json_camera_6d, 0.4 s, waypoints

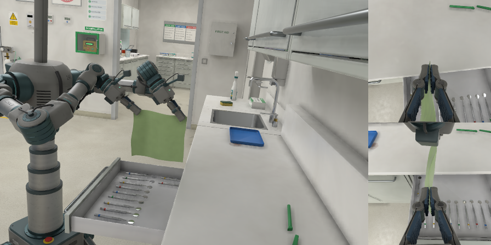R -187 -48 1180, 75 65 11, -9 26 -96, 2. L -11 -22 1149, 59 80 3, -26 24 -94, 2. Base. Camera 609, 9 -96 -27
{"right": {"position": [-0.187, -0.048, 1.180], "rotation": [0.651, -0.714, -0.256, -0.090, 0.263, -0.961], "gripper": 0.002}, "left": {"position": [-0.011, -0.022, 1.149], "rotation": [0.760, -0.547, -0.351, -0.264, 0.235, -0.936], "gripper": 0.002}, "base": [0.000, 0.000, 0.000]}

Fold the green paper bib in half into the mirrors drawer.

{"right": {"position": [-0.189, -0.048, 1.178], "rotation": [0.649, -0.715, -0.259, -0.090, 0.265, -0.960], "gripper": 0.003}, "left": {"position": [-0.013, -0.023, 1.147], "rotation": [0.758, -0.548, -0.354, -0.265, 0.237, -0.935], "gripper": 0.005}, "base": [0.000, -0.001, 0.000]}
